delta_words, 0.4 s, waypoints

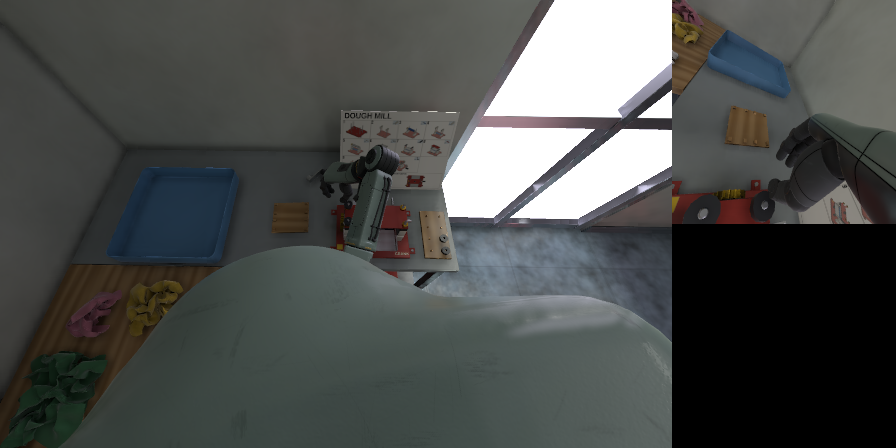R 5 753 494, 0 100 0, -86 0 52, 32, tips 23 33 148, 30 84 150, 8 84 150, -13 48 80. Base. Camera 1699, 0 89 45, 100 0 0

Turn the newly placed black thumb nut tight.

R right 32 near 22 tipaway 0 open 5t495496501m500500500r500500500 B500500500
